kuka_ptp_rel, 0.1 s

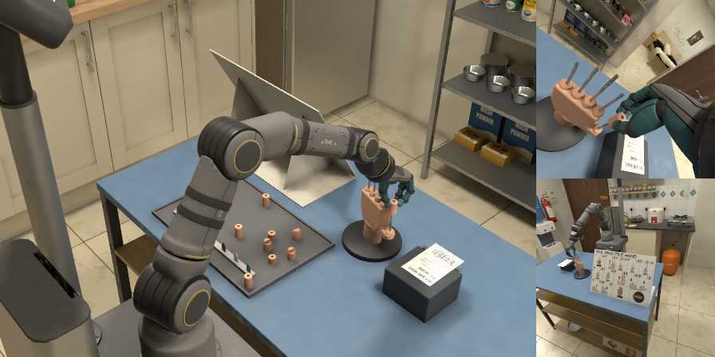R joints -14 30 -16 89 -8 25 26, 617 -5 169, 3 1 -100, 96 -29 3, 12, tips 13 26 104, 20 50 106, 5 50 105. Torso joints 575. Base. Camera -356 -737 1111, 52 61 -59, 76 -65 0

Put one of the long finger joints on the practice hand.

PTP_REL {A1 0.13, A2 0.33, A3 0.05, A4 0.06, A5 0.06, A6 -0.40, A7 -0.03}
GRIP(0.0)
